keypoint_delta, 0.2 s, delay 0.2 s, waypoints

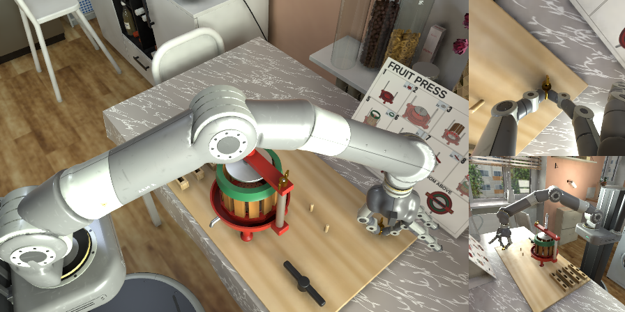R 335 860 475, 6 100 -2, 96 -7 -28, 1, tips 0 -15 176, 30 120 161, 0 10 179, -30 124 158. Camera 899, -4 76 65, 100 5 0

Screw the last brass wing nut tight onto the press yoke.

R484453522504499499496499507t500517492i500490508m500474486r500488509
